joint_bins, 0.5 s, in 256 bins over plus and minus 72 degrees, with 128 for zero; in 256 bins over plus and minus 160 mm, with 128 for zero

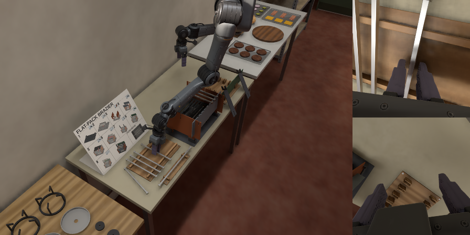R joints -24 6 -16 120 -6 -96 3, 275 -161 233, 0 0 -100, 34 -94 0, 94. L joints 8 -1 33 56 18 -47 103, 389 466 25, 13 22 -97, -48 -84 -25, 22. Torso joints 772. Base. Camera 196 1592 1389, 5 -72 -69, -100 -6 0

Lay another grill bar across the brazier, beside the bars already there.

128 128 128 128 128 128 128 255 128 128 128 128 128 128 128 0 128 128 128 128
